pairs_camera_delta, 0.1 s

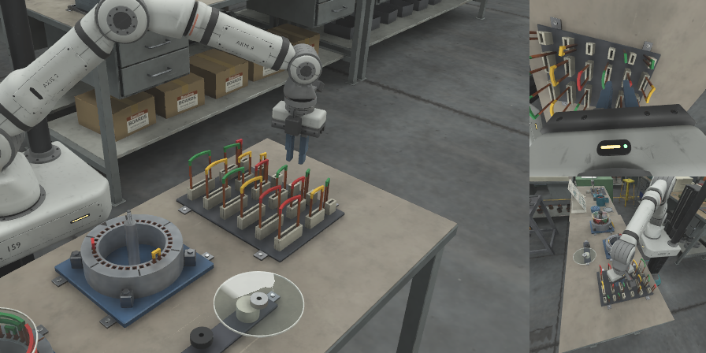R 71 -46 1353, -4 84 53, 91 25 -32, 19. Camera 1675, 3 -84 -54

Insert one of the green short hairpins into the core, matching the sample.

position x=+28 y=+0 z=+22 rotation rx=+0.2 ry=+1.7 rz=+0.6
